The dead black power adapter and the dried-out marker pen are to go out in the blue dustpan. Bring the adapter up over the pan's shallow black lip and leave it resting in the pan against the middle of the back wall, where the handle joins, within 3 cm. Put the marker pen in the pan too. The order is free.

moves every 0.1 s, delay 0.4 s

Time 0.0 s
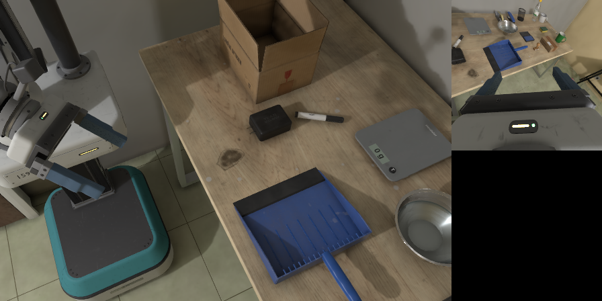C557 R454624322583551477495465406110e363547404

hold
R503501504
R509502510
R517503519501498500500
R524504528502496500500
R530506535503495500500
R533507539504493500497
R533507541505491500500
R534507541506490499500
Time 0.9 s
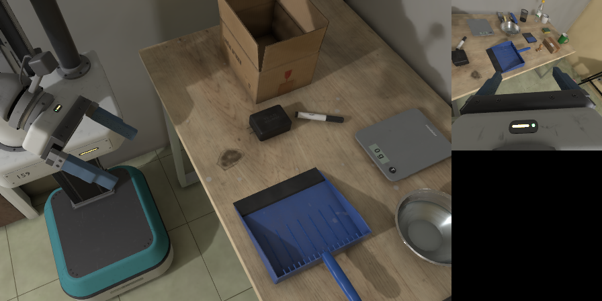C557 R459625327583552479497466406110e361548404

R534506541507490500500
R534506541507490500500
R534507541507490501500
R534507541507490501497
R534506541507491501500
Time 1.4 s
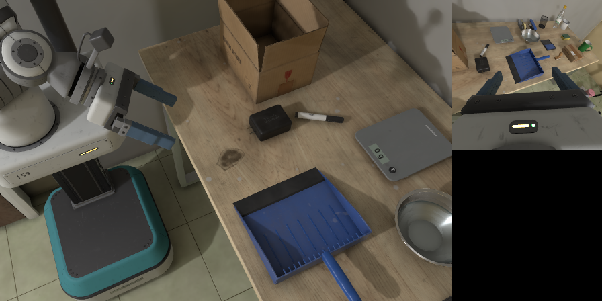C557 R476629349585553495510474404107e361547396

R533506540507491501500
R533506540507491501500
R534506540506492501500
R534506540506493502500
R533506540505494502500
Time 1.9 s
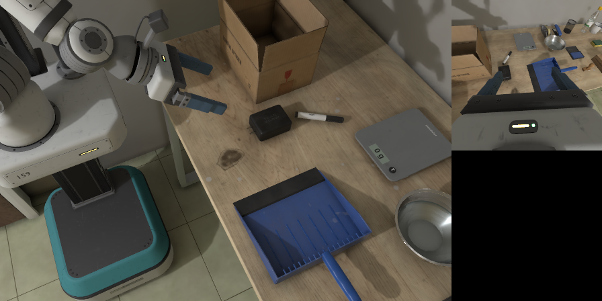C557 R494633371583554515527486405104e372545388

R532506538504494501500
R531506535503495501500
R526504529
R518502520501499500500
R509501511
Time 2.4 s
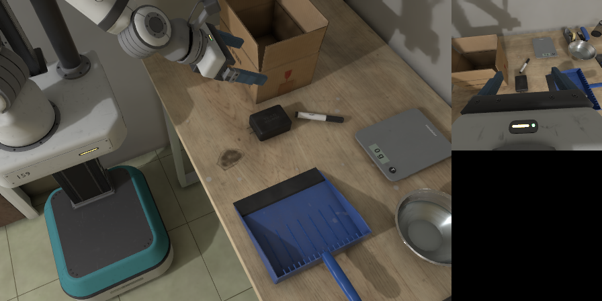C557 R511637393578555531539497408104e390547384

hold
hold
hold
hold
hold
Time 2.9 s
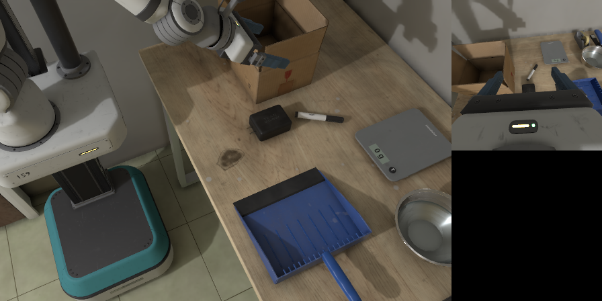C557 R521639404576555535542499409104e401549386

R500500500
R500503500
R500507500e500508500
R500512500e499514500
R500517500e499519500
R500521500e501520500
R500526500e503522500
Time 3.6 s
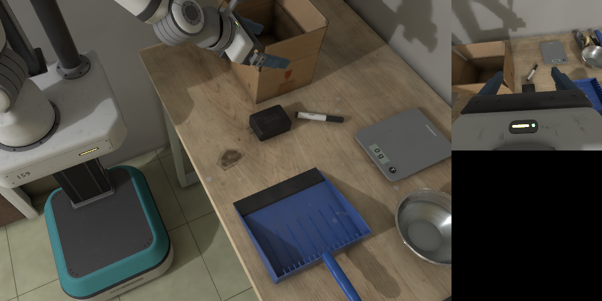C557 R520639404576555535542499409104e401549386

R500526500e503522500
R500523500e501522500
R500522500e501522500
R500520500e500521500
R500520500e500521500
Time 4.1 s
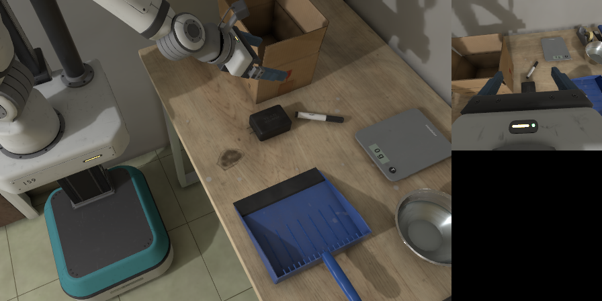C557 R521649404576555535542499409104e402559386

R500519500e499521500
R500521500e500521500
R500520500e500521500
R500522500e500521500
R500520500e500521500
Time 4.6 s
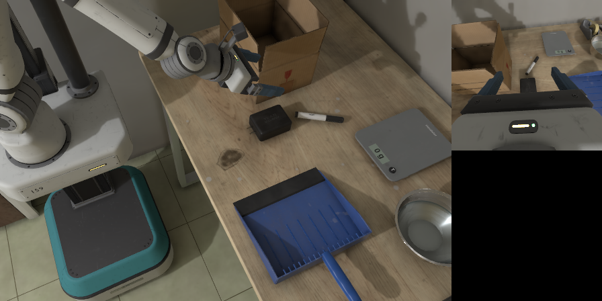C557 R521661404576555535542499409104e402570386

R500521500e500521500
R500520500e499521500
R499521500e500522500
R500521500e500521500
R500521500e500521500
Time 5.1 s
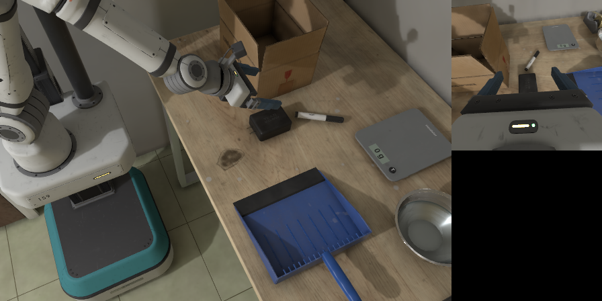C557 R521672404576555535542499409104e402581386

R500521500e500521500
R500521500e500521500
R500520500e500521500
R500521500e500521500
R500520500e500521500
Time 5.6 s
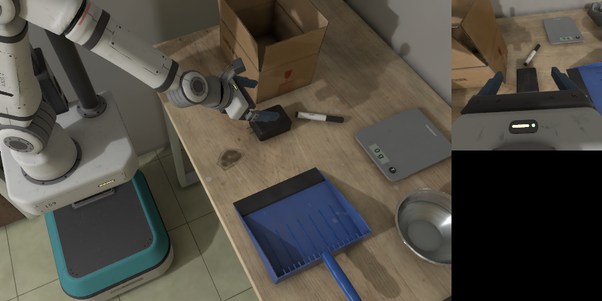C557 R521683404576555535542499409104e402593386

R500518500e499521500
R500514500e496520500
R499509500e497514500
R499504500
hold
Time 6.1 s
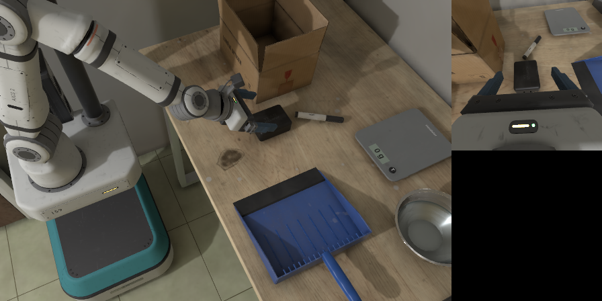C557 R521694404576555535542499409104e402604386

R500501500
hold
hold
R504507503500499501500
R509514506
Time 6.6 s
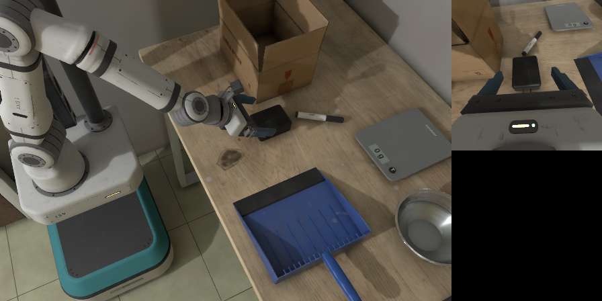C557 R520698404576555535542499409104e401609386

R515522508500499501500
R516524509500500501500
R514522508500500501500
R510516507500500501490
R507511504
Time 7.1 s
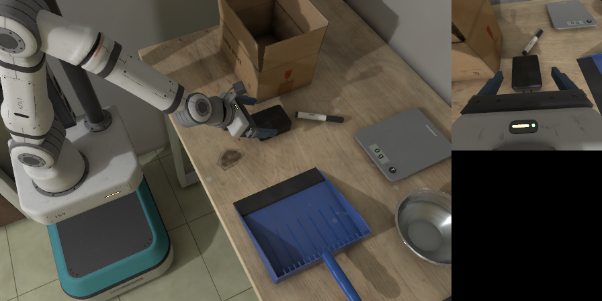C557 R522701405575555536543500410104e404610386

R505508503
R503505502
hold
hold
R500500500499500500460
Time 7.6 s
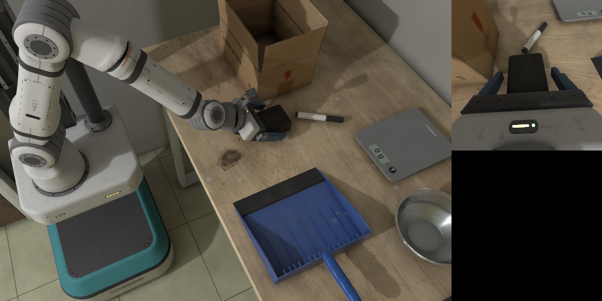C557 R529711409574557536543500410098e416614387

R500500500499500500460
R500499500500500500460
R500499500500500500460
R500499500500500500490
R500499500500500500490
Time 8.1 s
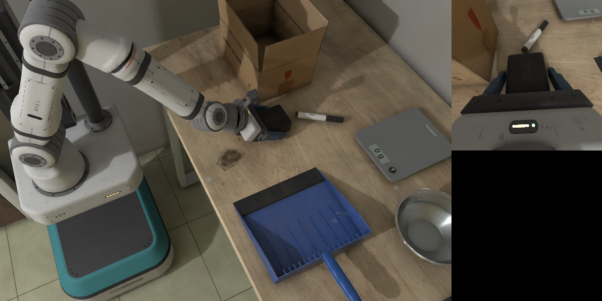C557 R529713410574557535543500410085e417615387

R500499500500500500490
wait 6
R499499499
hold
R499498500
hold
hold
